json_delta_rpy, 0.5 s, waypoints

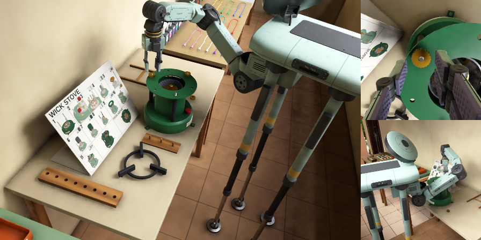R 575 281 269, 0 0 -100, -52 -86 0, 36. Base. Camera -122 1124 959, 39 -63 -67, -80 -60 10

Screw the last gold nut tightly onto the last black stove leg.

{"arm": {"position": {"x": -0.6, "y": 0.6, "z": 0.0}}, "base": {"forward": -41.4, "left": 41.0, "turn_left": 0.0}}
